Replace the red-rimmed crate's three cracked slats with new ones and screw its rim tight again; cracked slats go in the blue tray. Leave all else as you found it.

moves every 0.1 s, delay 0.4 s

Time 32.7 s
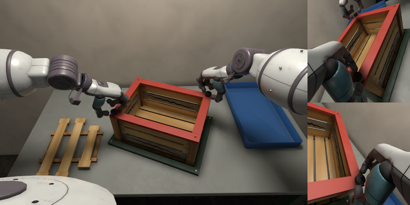C544 R551642408500600499453501588020t524530633i525587635m509554593e594557281 L453640384498600501410499456020t524470633i525414635m509446593e320574344

R500500499500527499500e496497502 L502500500499527500500
R499500499500530499500e493496506 L500500500499530500500
R499499500501532499500e494500509 L500500500500531500500
R500500499500536499500e497509515 L501501500500536501500
R500501499499544499500e498521525 L502501499499544501500
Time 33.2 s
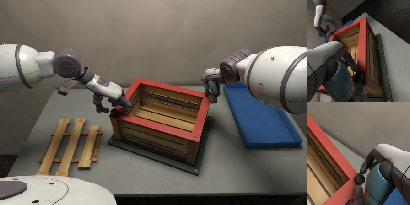C544 R552641407499600499498501600020t524530633i525587635m509554593e588548280 L453640384500600501400500503020t524470633i525414635m509446593e322579349

R500501500499551499500e495531536 L503501499499552501500
R499502500499555499500e483525543 L502501500500555501500
R498501499499556499500 L501501499500556502500
R496499498498556498500e458501545 L500500498500557502500
R496499497497556498500e455502544 L499499497500557502500
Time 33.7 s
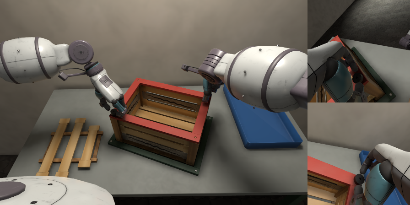C544 R551641406499600500557501582020t524530633i525587635m509554593e587551286 L453640383500600501421499561020t524470633i525414635m509446593e333582359

R497500499497557499500e458509541 L499500498500557502500
R497501500498553499500 L500500499501553502500e538490512
R497501500498542499500 L500501500501542503500e530484506
R498500499498528500500 L500499499501529502500e520478500
R498500499498514500500 L499499499501514502500
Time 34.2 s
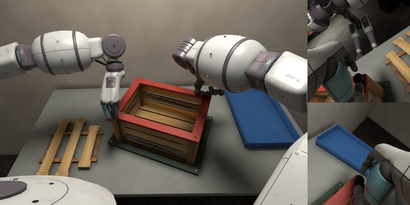C544 R551641406499600501600501496020t524530633i525587635m509554593e574558307 L454640383502600500510499600020t524470633i525414635m509446593e358582372

hold
hold
R500500500 L499501501501500500500
hold
hold
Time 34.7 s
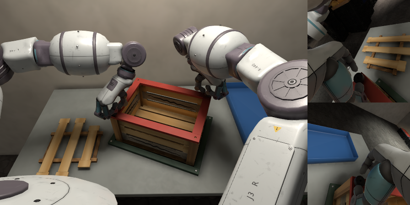C544 R550641406500600500577500436020t524530633i525587635m509554593e563564319 L454640382500600500568500573020t524470633i525414635m509446593e370575375

hold
Rt500501500i500499500 Lt500499500i500501500
R500501501t500504500i500496500 L500501500t500496500i501505500
R500502500501500500500t500505500i500496500 L500502500
R500502500i500496500 L500502500499500500500t500496500i501505500
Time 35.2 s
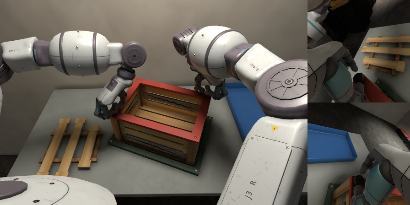C544 R550641406500600499577500436020t524530633i525587635m509554593e563564319 L453640382500600501568500573020t524470633i525414635m509446593e370575375

R501501500t500498500i500496500 Lt500502500i500505500
R501501500i500496500 L500502500i500505500
R501502500i500496500 L500502500500501500500i500505500
R500502500500498500500i500496500 L501502500500499500500t500499500i500501500
R500501500500488500500i500496500 L501501500500489500500t500496499i500502498m500500498
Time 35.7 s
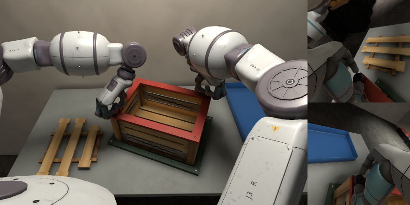C544 R550641406500600500577500436015t524533633i526583635m509554593e563564319 L453640382500600500568500573014t524467633i526419635m509446593e370575375

R501500500500476500500i500495500 L501501501500476500500t500494498i501505497m500501496
R501500500501462500500t500502500i500499500e520486478 L501500502500461500500t500494498i501506497
R501500500501451501500t501505499i501497498m500500497e533491470 L501499502500450500500t501494499i501507498m500500496
R500500499501445501500t501507498i501495497m500499496e549510465 L500499502500444499500m500500496
R501501500501444500500e557526462 L500500502500443499500m500500496
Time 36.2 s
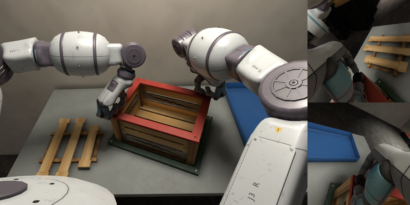C544 R550642406500600500584500445014t524531633i526577635m509554593e564564318 L454641382500600500561500579012t524467633i526423635m509446592e370576375

R502500500501444500500t499506498i501491497m500500496e556532460 L500500502500443499500t501495498m500500496
R502499501501444501500m500500496 L499500502500443499500
R501500501501445501500m500500496 L498500502500444499500m500500496
R501500500501446502500m500500496e536521460 L498500501500445498500
R501500500501451502500 L498500501500450498500m500499497
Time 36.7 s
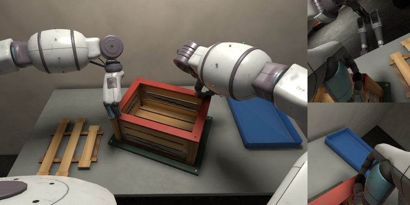C544 R551642407500600500595500532010t525534633i526577635m509554589e582565303 L454641383499600501474499597010t524465633i526423635m509446585e354576369

R501500501501456502500m500500496e522520474 L498499500501456498500
R501501502501460502500 L498499500501460499500
R501500502501464502500m500501497e512517488 L499499500501463499500m500499498e481488476
R501500501501466502500 L499500499501465499500
R501500501500467502500 L499500499501466499500
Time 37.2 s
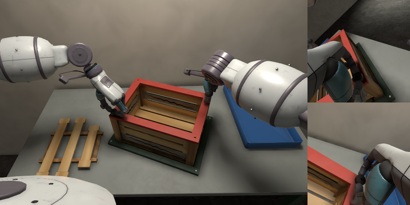C544 R551642407501600499529500596010t524535634i526577636m509554583e601577284 L454641384499600499406499534010t524465633i526423635m509445580e331574354

R501500501500468502500 L499500499500467500500
R501500501500469501500 L499500499500469500500
R501500501499470501500 L499500498501469500500e513461485
R500500501499470501500 L498500498501469501500
R500500501499468501500 L499500498501468501500e512483500
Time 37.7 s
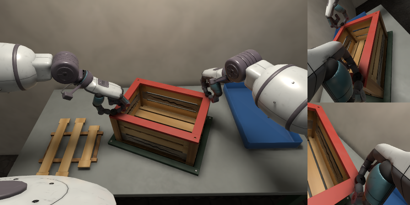C544 R551642408501600501466500594011t524535634i526577636m509555580e607586279 L453641384500600499405500470011t524465633i526423635m509444578e323566343

R500500501499467501500 L499501498501467501500e507505512
R500500502499466501500 L498501499501465501500e510513520
R499501501499461501500 L498501499500460501500e518513527
R499500501498455500500 L499500499500454501500e528512534
R499500501498449500500 L499501499501449501500e545496534
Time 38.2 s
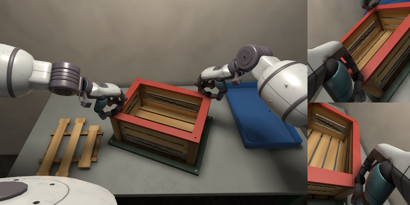C544 R551642408501600501425500566011t524535634i526577636m509555580e605596286 L453641384500600499431499428011t524465633i526422636m509444578e328551338

R499500501498446500500 L499501499501446502500
R499500500499450500500 L500500498500450502500e561472520
R500500499498461499500 L500500499500461502500
R500500499498470498500e471494524 L500500499500470501500
R499500500498474498500e474488519 L500500499500474501500
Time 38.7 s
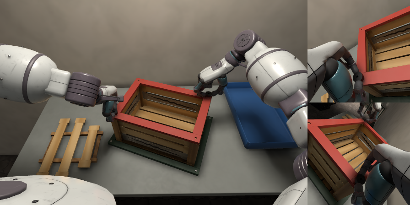C544 R550642408500600502401500487011t524535633i526577636m509555580e593601304 L452641383501600500510499401011t525465633i526423635m509444578e340556351

R499500500499474499500e475471515 L500501500500474501500
R499500499499474499500e474456512 L500501500500474501500
R500499499499476499500e473455509 L500500500500476501500e515497505
R500500500499485499500 L499501500499485501500
Re492490502
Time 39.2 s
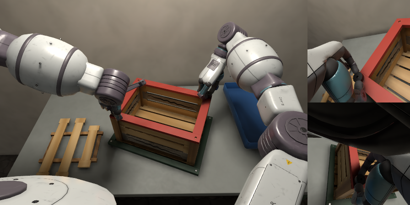C544 R549642408499600501428500431010t524535633i526577636m509555580e577600320 L452641383501600500568500426011t525465633i526423635m509444578e363546357

R501500500 L500500501
hold
hold
R501499500t500503499i501494497m500501499 L500500500t501496498i501505498
R501498500500502500500t500501499i500498499m500500499 L500499500500502499500t500499500i500501500
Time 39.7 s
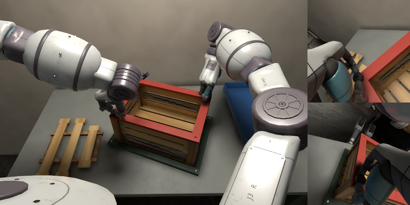C544 R549642407500600500450500414010t524535633i526577636m509555580e568585324 L452641382499600500585500448011t524465633i526423635m509444578e372544360

R501498501500511500500t500499500i500501500m500499500 L499499501500512499500t500501500i500499500
R501498501500524500500m500499501e515501490 L499499501500524499500
R501498501500539500500t500499500e527498480 L499499501500539499500t500501499
R501499501500550501500t500498500i500500499e539494467 L499499501500550499500t500501500i500499500
R501499501500556501500t500496500i499502499 L499499501501556499500t500504500i500497499
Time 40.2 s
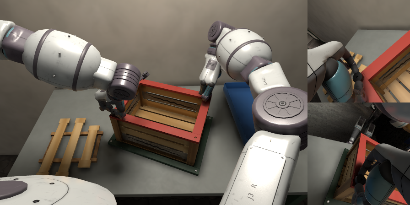C544 R549642407500600500448500415011t523535634i526578636m509556579e567584324 L452641382500600500584500446012t524465634i526422636m509444578e372544359

R501498501501557501500t501493500i499508499m500500504e547487452 L500498501501557499500t500507500i499492499m500501505
R501498501501553502500t501496500i499508499m500500507 L501499501500554498500t500504500m500501507e436532477
R502498500501550502500t501499500i500505499m500499509 L500499501500551498500t499500500i499496500m500500507
R501500500501546502500t500502500i500501500m500500508e526480458 L500499501500547498500t500497500m500500508
R501499500502542501500t500502500i500499500m500500506 L501499501500542498500t500498500m500500507
